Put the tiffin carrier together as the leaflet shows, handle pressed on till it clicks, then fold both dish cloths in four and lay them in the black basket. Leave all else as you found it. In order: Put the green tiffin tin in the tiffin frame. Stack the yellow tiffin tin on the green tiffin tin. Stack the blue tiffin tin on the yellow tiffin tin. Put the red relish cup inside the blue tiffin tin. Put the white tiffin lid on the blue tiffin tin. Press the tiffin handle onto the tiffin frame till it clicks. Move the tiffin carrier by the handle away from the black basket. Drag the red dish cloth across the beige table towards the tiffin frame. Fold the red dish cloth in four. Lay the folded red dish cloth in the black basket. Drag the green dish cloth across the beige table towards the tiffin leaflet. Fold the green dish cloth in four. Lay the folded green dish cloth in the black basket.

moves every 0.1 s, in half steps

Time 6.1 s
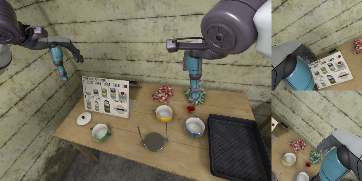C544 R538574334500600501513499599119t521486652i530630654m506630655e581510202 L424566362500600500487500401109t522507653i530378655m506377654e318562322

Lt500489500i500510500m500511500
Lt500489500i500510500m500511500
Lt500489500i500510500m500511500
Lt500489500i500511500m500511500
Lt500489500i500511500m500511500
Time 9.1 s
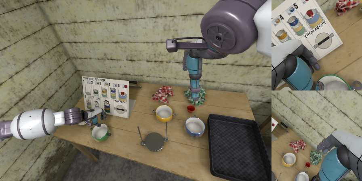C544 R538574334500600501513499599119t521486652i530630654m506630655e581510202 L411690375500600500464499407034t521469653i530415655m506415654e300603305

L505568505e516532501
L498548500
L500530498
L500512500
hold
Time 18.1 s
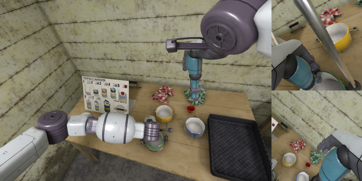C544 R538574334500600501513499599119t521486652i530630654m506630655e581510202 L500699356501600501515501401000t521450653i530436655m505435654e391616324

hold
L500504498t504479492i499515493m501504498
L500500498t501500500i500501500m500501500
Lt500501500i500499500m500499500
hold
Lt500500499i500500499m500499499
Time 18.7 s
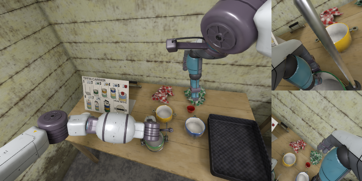C544 R538574334500600501513499599119t521486652i530630654m506630655e581510202 L500699356500600500515500401000t521453653i530434655m505433654e391616324

L500498500i500499500m500499500
L500488500t500504500i500495500m500495500
L500476500t501509500i500487499m500491500
L498456500t501512500i500487499m500489500
L498438500t500512501i500488500m500488501e492466513
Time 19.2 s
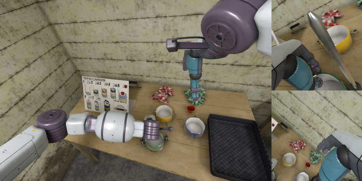C544 R538574334500600501513499599119t521486652i530630654m506630655e581510202 L499694356500600500515500401016t522460653i530423654m505425654e390614325

L500418502t500510500i500491500m500490501e493454517
L500408502t500505500e493450517
L500404500e493452517
L500400502m501499500e495450517
L500402502e496450515
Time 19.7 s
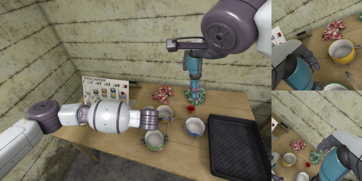C544 R538574334500600501513499599119t521486652i530630654m506630655e581510202 L499670356501600500515500401034t521469653i530415654m505415655e388601330

L500402502e498450512
L500402500e498450511
L500404500e500450510
L500418500e501456508
L500438500
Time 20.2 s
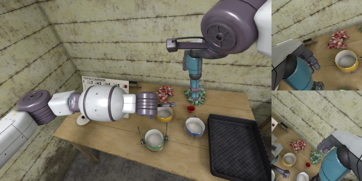C544 R538574334500600501513499599119t521486652i530630654m506630655e581510202 L499646356501600500515500401034t521469653i530415654m506415655e387589333

L500464502
hold
hold
hold
B500500499
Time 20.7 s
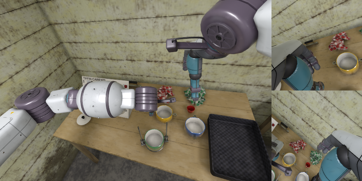C544 R538574334500600501513499599119t521486652i530630654m506630655e581510202 L499641356500600500515500401034t521469653i530415654m506415655e387587333

B503504491
B509511477
B517519461
B523525448
B527529438
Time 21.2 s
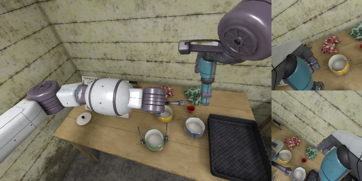C544 R546574327500600501525499597119t521486652i530630654m506630655e575510193 L511641354500600500503500400034t521469653i530415654m506415655e395587343

L499502504 B529531433
B529531434
B526529439
B521524448
B516517461
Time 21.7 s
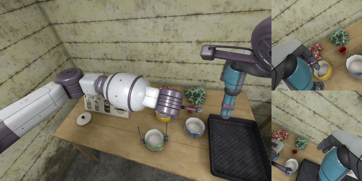C544 R558574314500600501545499589119t521486652i530630654m506630655e556510176 L529641348500600500481500402034t521469653i530415654m506415655e415587362

B509510478
hold
hold
hold
hold
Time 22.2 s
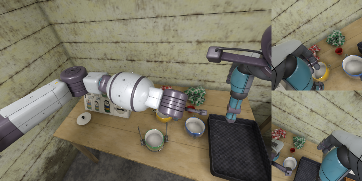C544 R560574312500600501547499588119t521486652i530630654m506630655e553510173 L531641346500600500479500402034t521469653i530415654m506415655e419587365

hold
hold
hold
hold
hold
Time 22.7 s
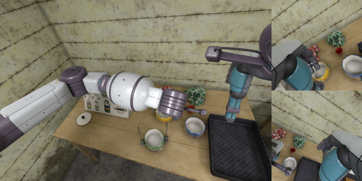C544 R559574312500600501547499588119t521486652i530630654m506630655e553510173 L531641347500600500479500402034t521469653i530415654m506415655e419587365

L498512523500508500500
L494526552500518500500
L491538581500526500500
L489544591500530500500e437508526
L488548597500532500500e435508525
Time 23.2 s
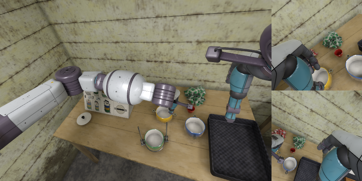C544 R559574312500600501547499588119t521486652i530630654m506630655e553510173 L530649363499600500460500408034t521469653i530415654m506415655e409588369

L489546597500532498500e437512522
L489546595500532498500e442514518
L489550595500534498500e448516515
L489548597500534498500
L489552595500532498500
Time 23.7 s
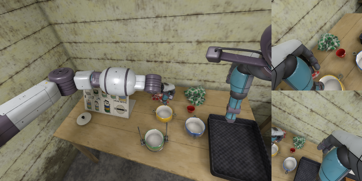C544 R559574312500600501547499588119t521486652i530630654m506630655e553510173 L528661387499600500435500424034t521469653i530415654m506415655e397591373

L491562582500526498500
L492574564500520498500e487532496
L496578535500512498500e497532492
L498564512
L500540498
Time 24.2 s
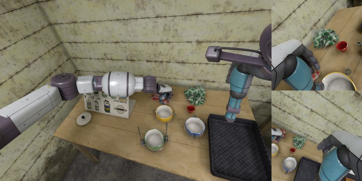C544 R559574312500600501547499588119t521486652i530630654m506630655e553510173 L527678399500600500426500433034t521469653i530415654m506415655e394599372

L500514498
hold
hold
hold
hold
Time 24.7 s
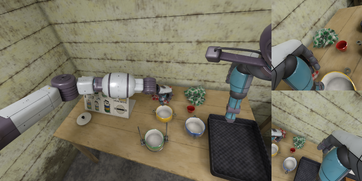C544 R559574312500600501547499588119t521486652i530630654m506630655e553510173 L527679399500600500426500433034t521469653i530415654m506415655e394600372

L515518506500502502500
L530540507
L537564506500502500500
L534574509e546536474
L521576507
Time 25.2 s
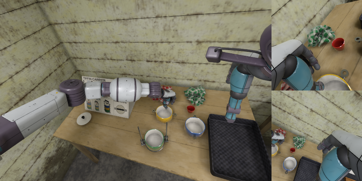C544 R560574312500600501547499588119t521486652i530630654m506630655e553510174 L534692400499600500425499434034t521469653i530415654m506415655e403606367

L507566503
L498550498
L498530500
L500512500
hold
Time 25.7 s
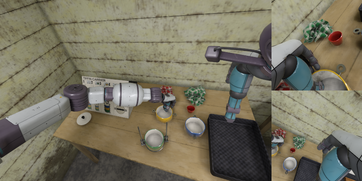C544 R559574312501600501547499588119t521486652i530630654m506630655e553510173 L534701400500600500425500433034t521469653i530415654m506415655e406612364

hold
hold
L500500500t500499500m500502500
Lt500496500i500504500m500505500
hold
Lt500496500m500505500
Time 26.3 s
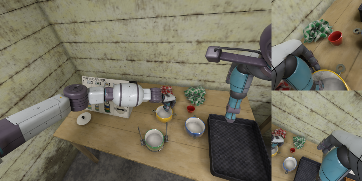C544 R559574312500600501547499588119t521486652i530630654m506630655e553510173 L534701400500600500425500433027t522466653i530418654m506419655e406612364

Lt500497500i500504500m500505500
Lt500497500i500504500m500505500
Lt500497500m500505500
Lt500497500i500504500m500505500
Lt500497500i500504500m500505500
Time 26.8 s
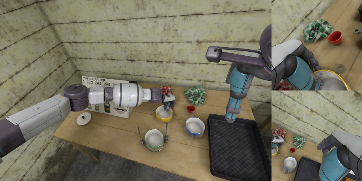C544 R559574312500600501547499588119t521486652i530630654m506630655e553510173 L534702400500600500425500433016t522462653i530423654m506427655e406612364

Lt500497500i500504500m500505499
Lt500497500i500504500m500505499
Lt499497500i500504500m500505500
Lt499496500i500504500
Li500504500m500504500
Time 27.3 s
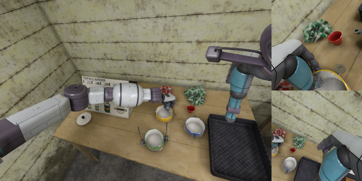C544 R559574312500600501547499588119t521486652i530630654m506630655e553510173 L534701400500600500425500433005t521457653i530429654m506433655e406612364

Lt500496500i500504500
Lt500496500i500505500
Lt500496500i500505500
Lt501494498i500504498m500502499
Lt502481493i499511495m500507497
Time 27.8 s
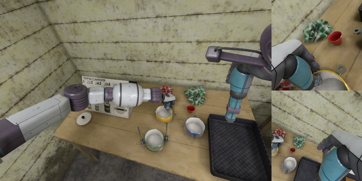C544 R559574312500600501547499588119t521486652i530630654m506630655e553510173 L534701400500600500425500433000t521453653i530434654m506435654e406612364

Lt504470486i499518490m500511494
Lt504467485i499521490m501512494
Lt505467484i499522489m501513493
Lt505466484
L500500500i501523489
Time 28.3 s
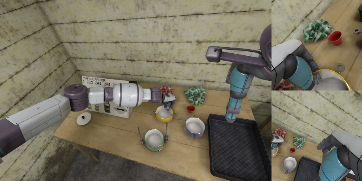C544 R559574312500600501547499588119t521486652i530630654m506630655e553510173 L534702400500600500425500433000t521451652i527435653m504437653e406612364

Lt506465483
L500496500t506464482i501524488
L500468500t504464482i498524488
L500436500e491462518
L500406500e488444524
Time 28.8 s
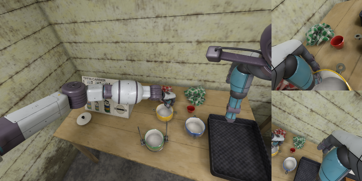C544 R560574312500600501547499588119t521486652i530630654m506630655e553510173 L534693400500600501425501434000t522451652i530435654m503438653e404609366

L500392500e486440525
L500388498498500502500e486442525
L500386498e487442522
L495384495e485440519
L492384485500496500500e483440517
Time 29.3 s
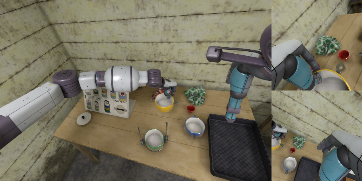C544 R560574312500600501547499588119t521486652i530630654m506630655e553510173 L534664400500600501425501433000t522451652i530435654m503438653e400594372

L483390468498492500500e479442518
L474404452498488502500t503464482m504513493e474450516
L465414437498484502500e472456515
L457428424500480500500e471462511
L451448411498478500500m496512493e473472508
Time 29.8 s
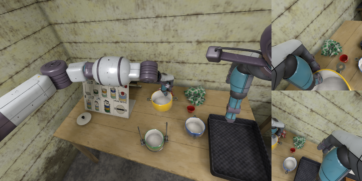C544 R560574312500600501547499588119t521486652i530630654m506630655e553510173 L525641384501600501435501424000t523452652i530436653m511437654e392582376

L446460405498476502500e481478507
L445472402498476502500e488486504
L446476403500476502500m501513493e496490503
L448484403498476502500e504494499
L451502409498476502500e510504498
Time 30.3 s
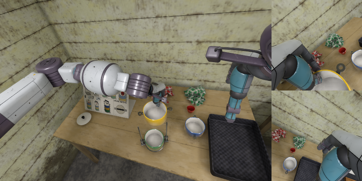C544 R559574312500600501547499588119t521486652i530630654m506630655e553510173 L510635359501600501453501412000t522451652i530435654m505438653e389578377

L468530440498484502500e512518496
L486550474e507526495
L497544494
L500518502
hold
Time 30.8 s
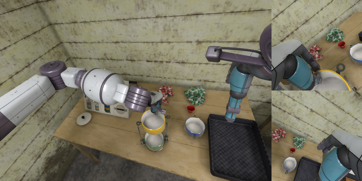C544 R560574312500600501547499588119t521486652i530630654m506630655e553510173 L507643354500600501457501410000t522451652i530435654m505438653e390583376

hold
hold
hold
L498516502498502502500t501464482
L496532503496504503500
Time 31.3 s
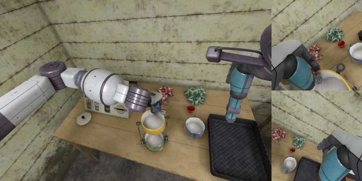C544 R559574312500600501547499588119t521486652i530630654m506630655e553510173 L507645354499600500457500410000t522452652i530435654m505438653e390583376

L494540503496506503500
L495534505
L494522503498502502500
hold
hold
